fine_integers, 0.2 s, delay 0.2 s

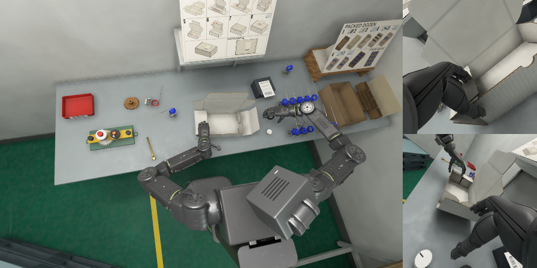R 462 -326 135, -5 22 -97, 41 90 18, 81, tips 13 -11 103, 17 88 105, 3 90 105, -10 90 102, -24 88 86. L 460 65 77, 31 -11 -94, -94 13 -33, 65, tips 13 -1 104, 17 -78 105, 3 -78 105, -11 -78 102, -23 -79 90. Base. Camera 142 246 1133, 27 -14 -95, -16 -98 9
46166,-32578,13451,-6241,-29629,-3081,8060,1287,-1088,10303,1710,8803,10457,345,8988,10515,-1035,9010,10205,-2356,8750,8594,46021,6535,7693,-19155,22351,-4380,6512,1281,-60,10441,1747,-7820,10542,325,-7843,10519,-1067,-7799,10196,-2321,-7911,8972,0,0,0

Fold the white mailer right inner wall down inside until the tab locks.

46164,-32181,9770,-6379,-29595,-2967,5649,1285,629,10442,1780,7377,10560,346,7508,10516,-1029,7500,10216,-2359,7584,9094,45863,6635,6501,-19468,22563,-4036,5015,1289,-68,10444,1744,-7813,10544,345,-5665,10428,-1063,-7819,10195,-2311,-7918,8968,0,-6,-2
